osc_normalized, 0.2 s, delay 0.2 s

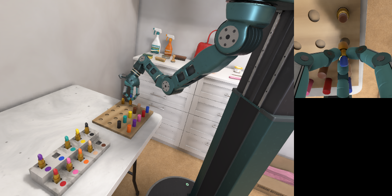R 369 -407 79, 0 -1 -100, -91 -42 0, 10, tips 0 -13 152, 13 7 152, -10 6 152. Base. Camera 422 490 551, -15 -88 -46, -99 11 12

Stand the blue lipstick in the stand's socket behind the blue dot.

[0.151, 0.236, 0.081, 0.000, 0.000, 0.000, 1.00, 0.000, 0.000, 0.000, 0.000, 0.000, 0.000, 0.000, 0.000, 0.000, 0.000, 0.000, 0.000]
